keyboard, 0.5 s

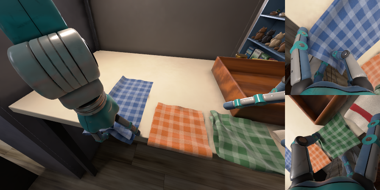R 264 172 137, 8 94 33, -23 34 -91, 79, tips 0 -47 123, 96 0 108, 0 46 123, -96 0 109. L -89 270 182, 5 97 23, 21 -23 95, 0, tips 0 1 120, 77 0 121, 0 -12 120, -77 0 121. Base. Head 14 40. Camera 281, 0 65 76, 100 0 0

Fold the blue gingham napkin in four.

L> r14 w1
